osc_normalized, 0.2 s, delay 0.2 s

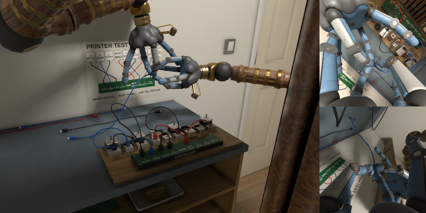R 626 -24 235, 33 94 0, 0 0 100, 5, tips 0 -13 178, 124 0 173, 0 12 178, -127 0 172. L 628 -7 245, 0 -20 -98, -100 0 0, 9, tips 0 14 179, 122 -1 174, 0 -15 179, -115 0 177. Base. Camera -176 386 451, 82 -44 -37, -47 -88 1

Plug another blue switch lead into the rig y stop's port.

[0.000, 0.004, 0.000, 0.000, 0.000, 0.000, 1.00, 0.000, 0.000, 0.000, 0.000, 0.000, 0.000, 0.000, 0.000, 0.000, 0.007, 0.000, 0.001, 0.000, 0.011, -0.010, -0.395, -0.006, -0.005, 0.83, 0.000, 0.012, 0.000, 0.017, 0.000, -0.005, 0.000, -0.014, 0.001, -0.025, 0.000, -0.012, 0.000, 0.000, 0.000]
